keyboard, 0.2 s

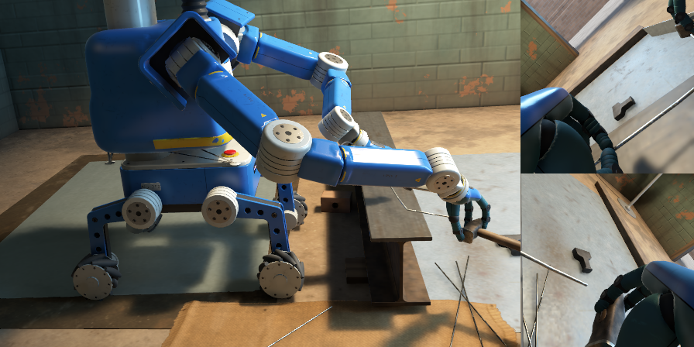R 423 582 1163, 11 99 5, 77 -12 63, 47, tips 9 20 123, 26 71 125, -3 93 126. L 300 551 1390, 16 99 1, -98 16 -8, 0, tips 18 -39 105, 19 -52 107, 6 -45 63. Base. Camera 784, -3 33 94, 100 8 0

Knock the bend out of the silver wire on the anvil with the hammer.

R> x15 L> d3 r12 w27 e2
